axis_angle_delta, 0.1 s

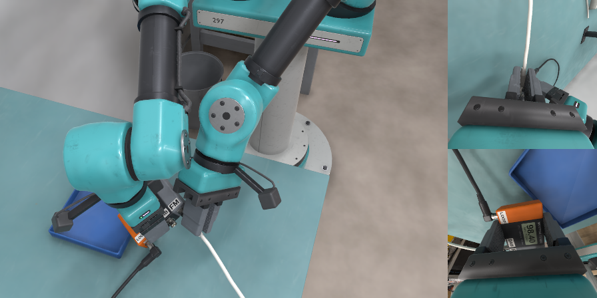R 818 -96 76, -13 10 -99, -60 -80 0, 70. L 816 -5 91, 59 -13 -80, 66 -49 57, 12. Camera 1120 124 716, -58 -16 -80, -27 96 0

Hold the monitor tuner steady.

right position: 0.0 0.1 0.1; rotation: 0.22 0.11 -0.97 0.4; gripper: 6.0
left position: -0.1 -0.3 0.0; rotation: -0.49 0.05 -0.87 0.2; gripper: 0.0
